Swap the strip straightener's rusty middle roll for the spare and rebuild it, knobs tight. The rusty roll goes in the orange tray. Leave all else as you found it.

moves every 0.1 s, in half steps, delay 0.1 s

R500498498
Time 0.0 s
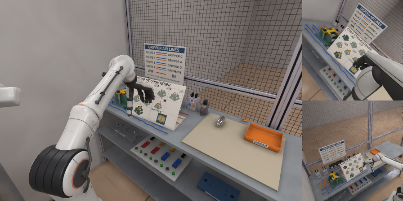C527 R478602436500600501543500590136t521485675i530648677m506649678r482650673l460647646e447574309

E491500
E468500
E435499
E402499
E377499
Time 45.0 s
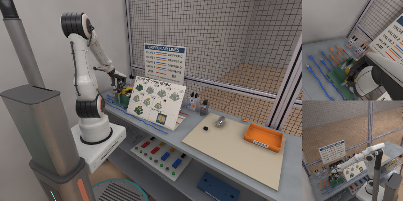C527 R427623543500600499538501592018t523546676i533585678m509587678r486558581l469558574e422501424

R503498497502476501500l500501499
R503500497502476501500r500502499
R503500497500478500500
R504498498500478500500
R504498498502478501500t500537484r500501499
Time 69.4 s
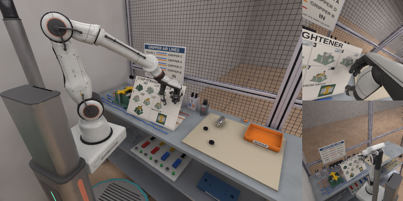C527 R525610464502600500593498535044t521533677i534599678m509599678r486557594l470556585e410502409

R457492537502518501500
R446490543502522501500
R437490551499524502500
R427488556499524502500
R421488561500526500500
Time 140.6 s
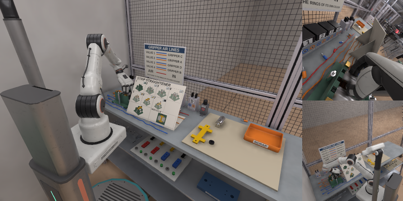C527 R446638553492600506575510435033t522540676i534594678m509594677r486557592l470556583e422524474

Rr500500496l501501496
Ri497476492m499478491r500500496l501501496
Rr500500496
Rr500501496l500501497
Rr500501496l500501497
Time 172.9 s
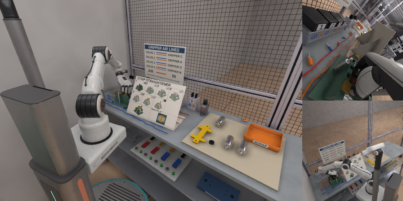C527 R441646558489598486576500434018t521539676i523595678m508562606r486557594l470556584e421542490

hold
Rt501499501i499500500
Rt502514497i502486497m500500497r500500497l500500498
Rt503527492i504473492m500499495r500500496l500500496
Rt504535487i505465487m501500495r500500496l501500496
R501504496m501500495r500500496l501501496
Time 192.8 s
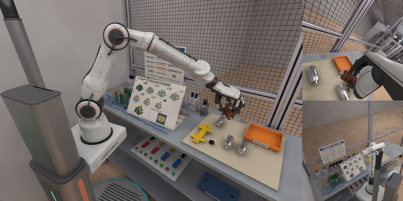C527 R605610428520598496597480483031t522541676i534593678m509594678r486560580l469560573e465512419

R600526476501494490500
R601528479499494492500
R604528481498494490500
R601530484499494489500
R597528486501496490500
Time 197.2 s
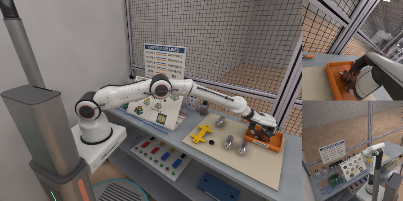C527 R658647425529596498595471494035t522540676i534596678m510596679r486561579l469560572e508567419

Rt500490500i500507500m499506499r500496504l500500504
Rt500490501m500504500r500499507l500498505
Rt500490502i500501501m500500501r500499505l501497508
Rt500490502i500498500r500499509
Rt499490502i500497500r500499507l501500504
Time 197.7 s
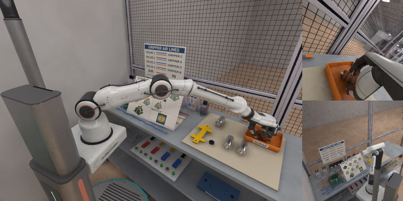C527 R659647425530595498595470494045t522536675i534603678m509602678r486559585l469557578e508567419

R493512499t499490502r500499506l501500502
Rt499490502l501500502
Rt499490502
R493510499t499488501i500502500m500502499l500499502
R487490499t499487501
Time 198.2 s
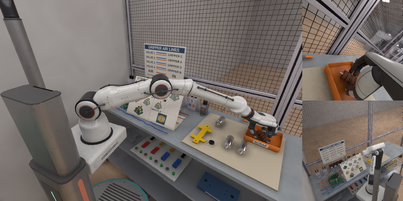C527 R659647425530595498595470494045t521534676i534600678m509600678r486557593l470556584e508567419

R477466502
R468444507499504502500t500496500
R459438517499508504500t501506499l501500500
R448458532498516509500t501508499
R442482542494524513500t501507499
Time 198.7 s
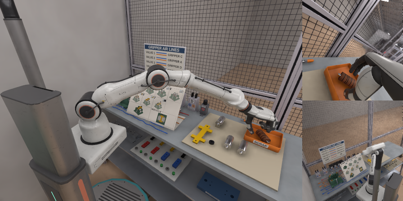C527 R652637427529596497595471491058t521523677i534602678m509602677r486557593l469555585e503554420

R438490547494528516500t500504500
R433490550494530516500
R430488553496532517500
R429490555494532519500
R427490553496532520500
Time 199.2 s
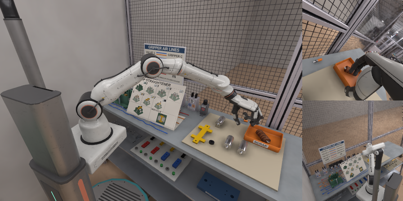C527 R635633439515598489593482467050t521531677i534602678m509602677r486557593l470555585e497544431

R429490552497530519500
R430490550499530520500
R431490549500530518500
R439494543500524516500
R453496533501518514500
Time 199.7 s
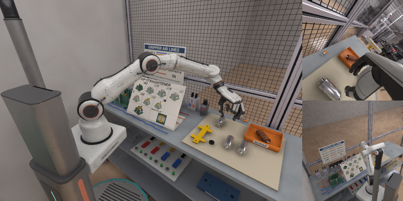C527 R616630453497599487581494441050t521531677i534602678m509602677r486557593l470555585e494545442

R469498521501512511500
hold
hold
R496498499
hold
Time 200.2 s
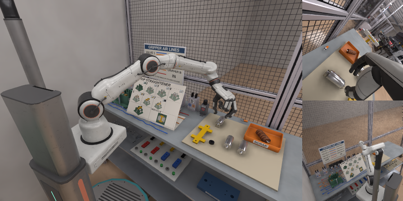C527 R609630458489599487575500434050t521531677i534602678m509602677r486557593l470555585e494547445

hold
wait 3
R499500502
R505514512
R512530523500496500500
R516538527
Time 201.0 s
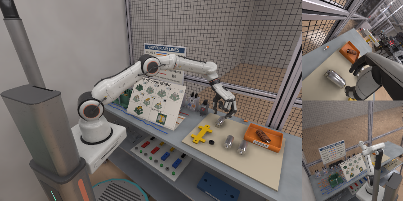C527 R610631460489599488575500434050t521531677i534602678m509602677r486557593l470555585e495549446

R516538527500496500500
R511540520
R508540512500498497500
R503538505
R500530503501498498500
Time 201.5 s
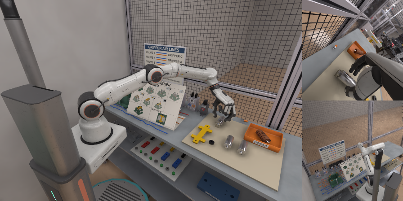C527 R614643466489598486577500437050t521531677i534602678m509602677r486557593l470555585e499563450

R497516500
hold
hold
hold
Rt500502500i500498500m500498500
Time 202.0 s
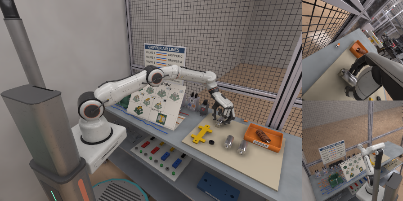C527 R614648466489599487578500437050t521531677i534602678m509602677r486557593l470555585e499564450

Rt500505500i500496500m500496500
hold
Rt500504500i500496500m500496500
Rt500504500i500496500m500496500
Rt500504500i500501500m500496500
Rt500504500m499500500
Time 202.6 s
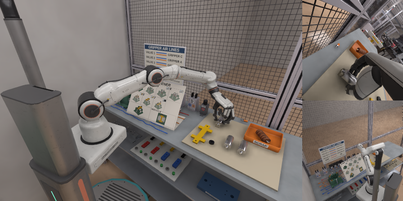C527 R614647466489599487578500437039t522537677i534597678m509597678r486557593l470555585e499564450

R497498500t500504500m500501500
Rt500504500
Rt500504500
Rt500507498i499497499m500496499l500500499
Rt502524492i498488497m499488496r500501497l500501497
Rt504540484i498480495m499480492r500500496l501500496
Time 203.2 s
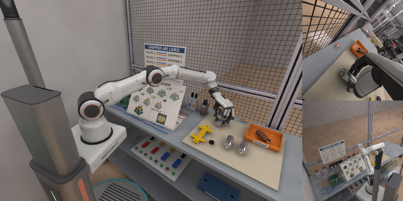C527 R614648467489599487578500437034t521542677i533599677m509597678r486557593l470555584e499564450

Rt505544481i498478494m499478491r500500496l501501496
Ri498478494m499477491r500500496l501501496
Rr500500496l501501496
Rr500501496
Rr499501496l500501497
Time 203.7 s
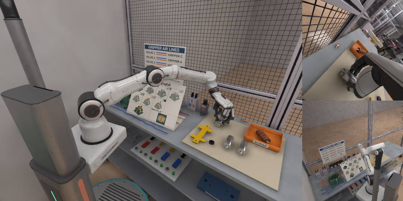C527 R614648467489599487578500437030t522545676i534597677m509596677r486557586l470557578e499564450

Rr499501496l500501497
R498492499
R498468499r500501497l500501497
R496438502
R484418512
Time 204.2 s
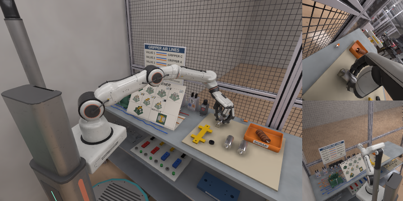C527 R614645466489599487578500437031t522545676i534597678m509596678r486558581l469558574e499563450

R465420525r499502499l500501499
R442444542498500499500
R423462558
R415474564r500502499
R415474564
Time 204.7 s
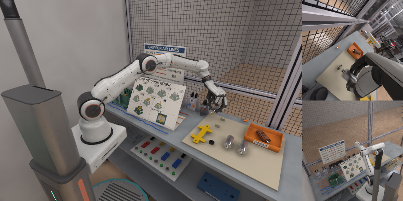C527 R601630477490599487578499437031t522545676i534597678m509596678r485560580l469560573e491548452

R415476561499502502500
R414476563
R415474564497500500500
R415476564
R414478563497502503500
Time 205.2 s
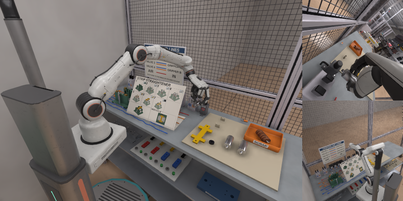C527 R578625495492599486578497437030t522545676i534597678m509596678r486561579l469560572e478536458

R415478561
R415476561499502502500
R414478563
R414480563
R414480563499502502500
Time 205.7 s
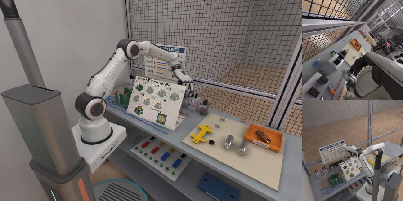C527 R555621512491598485577497436030t522545676i534597678m509596678r486561579l469560572e467531464

R414480563
R415478561
R415480561499502502500
R415478561
R414480563499500502500
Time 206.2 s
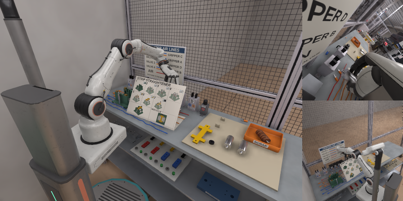C527 R532616530491598484575496434030t522545676i534597678m509596678r486561579l469560572e457531471

R415480561
R415480561499500502500
R416480560
R416480560499500502500
R414480560
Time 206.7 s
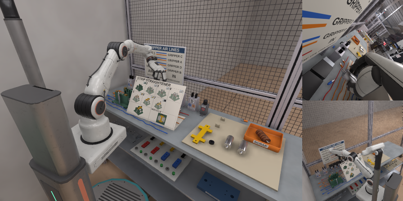C527 R508612547492598483575495434030t522545676i534597678m509596678r486561579l469560572e449535479

R412482556
R409486550500500500500
R406492541
R400496533499498502500
R401500520
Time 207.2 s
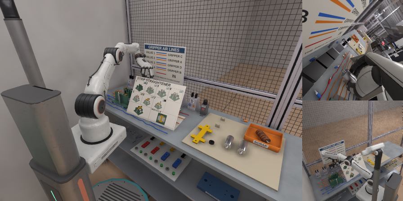C527 R483609561492598482575494435030t522545676i534597678m509596678r486561579l469560572e439544489

R399506510499500502500
R398512499
R400516487
R405520478499500502500
R410520472
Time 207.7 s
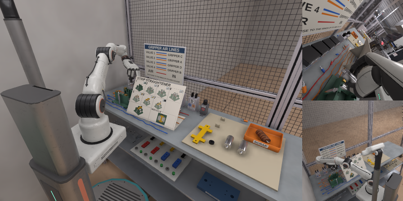C527 R455614563493598481576493435030t522545676i534597678m509596678r486561579l469560572e427543490

R427518474
R447510478
R475504486
Rt504542482m499477490
hold
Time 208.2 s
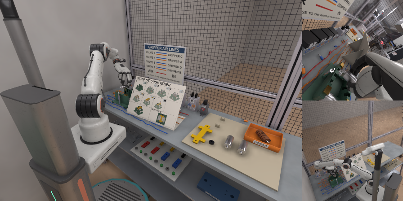C527 R439619558493598481576493435030t522545676i534597678m509596678r486561579l469560572e419538487

hold
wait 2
R504494495
R505494494
hold
hold
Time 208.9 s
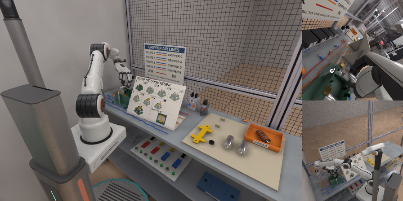C527 R440619558492598481576493435030t522545676i534597678m510596678r486561579l469560572e420538487

R501494496498500499500
hold
hold
hold
R501506498497500503500
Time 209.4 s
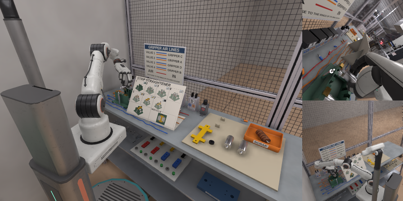C527 R440619558492598480576493435030t522545676i534597678m510596678r486561579l469560572e420538487

R500518500493500508500
R502522501491502508500
R502520501492502506500
R501516498493500508500
R501510498493500508500
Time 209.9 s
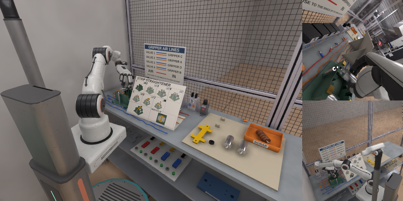C527 R440624559487596474575492435030t522545676i534597678m510596678r486561579l469560572e421545491

R504506498t505541483m498476490
R503506497
R504500501
R507496504503500497500
R507500501508500494500
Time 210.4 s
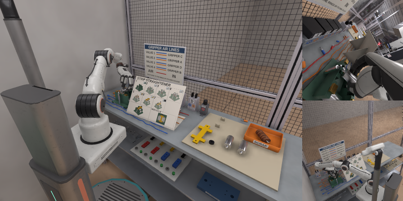C527 R440627559484594471576493435030t522545676i534597678m509596678r486561579l469560572e422549493

R501504496511498491500
R498504493512498489500
R497502492511498491500
R498498493508500494500
hold
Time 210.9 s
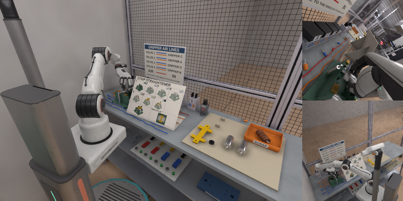C527 R440630559492597479576493435030t521544676i534596677m509596678r486561579l469560572e420543490

hold
R500516497
R501540496
R501552496
R501548496
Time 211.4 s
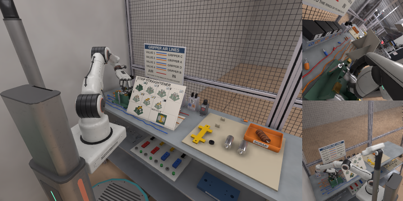C527 R440635559493598480576493435030t521544676i534596677m510596678r486561579l469560572e419543490

R501536496
R501526496
R501510496
R501500496t507542482
hold
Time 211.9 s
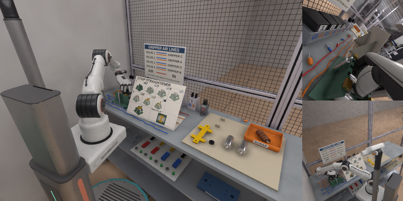C527 R440645559493598480576492435030t521544676i534596677m509596678r486561579l469560572e419547492

hold
R501504496t503522493i498489497m499488495
Rt499500500i500499500m500499500
Rt500499500i500501500m500501500
Rt500499500i500502500m500502500
Rt500499499i500503500m500504500
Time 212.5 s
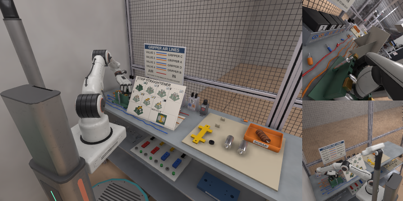C527 R440645559494598480576491435033t521541677i534597678m509595677r486561579l469560572e419548493

hold
Rm500504501
Ri500499500m500504501
Rt501498501i500497500
Ri500496500m500505502
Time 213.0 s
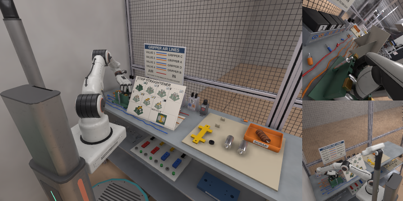C527 R440645559493598480576492435035t521542675i534599678m509597677r486561579l469560572e419548492

Rt501497501i500496500
hold
R501494496t501491500i500501499m500509501r500499502l500499502
R501468496t501485501i500504500m500513501r500500505l500500504
R500440497t501485501i500506500r500498505l500498505
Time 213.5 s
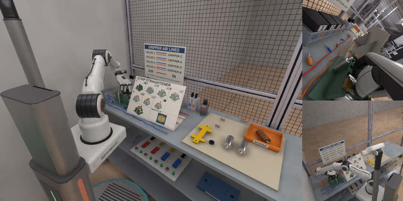C527 R440644559493598480576492435037t521540676i534597678m509601678r486561580l469560573e419547492

R500424497t500488501i500504501m500501500r500497509l501497508
R500420497t500499500m500494499l501498505
R501420496t500504499m500493499r500501505l501500504
R502422483t500505500r500500503l501500502
R502432452500502500500r500500503
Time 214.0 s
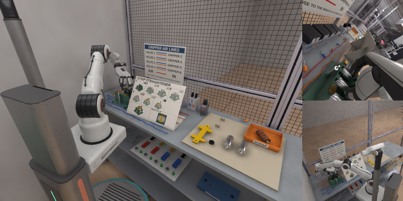C527 R440625559493598481576493435055t522527677i534602678m509604678r486558590l469557581e419540488

R507444422502504501500t499502500r500499502l500499502
R517456404503506500500r500499502l500499502
R527466399503506500500
R537474397
R548478399500502500500
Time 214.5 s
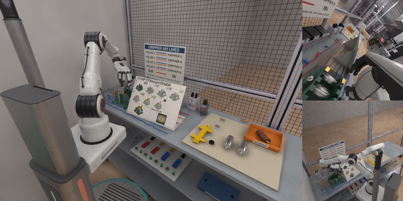C527 R443611539491599485573496432050t521531677i534602678m509603678r486557594l469556584e422519468

R559486405501502498500l501500500
R567490410501502498500
R575496414
R579502421500500500500
R584506427501498498500
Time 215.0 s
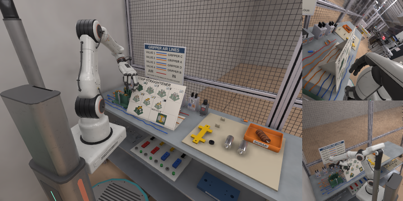C527 R459608514491599489573499431050t521531676i534602678m509603678r486557594l470556584e426507446

R589508431
R590512435500498497500
R591514438503498497500
R592514437503498497500
R589512437501498496500
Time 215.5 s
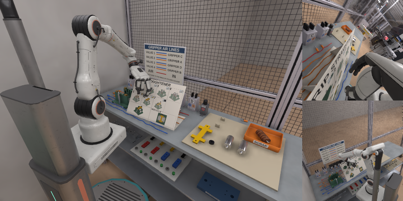C527 R483611497491599491574501433050t521531676i534602678m509603678r486557594l470556584e429503433

R589512437501498496500
R589512437503498497500
R589512434503498497500
R589512434501498496500
R587512433501498496500
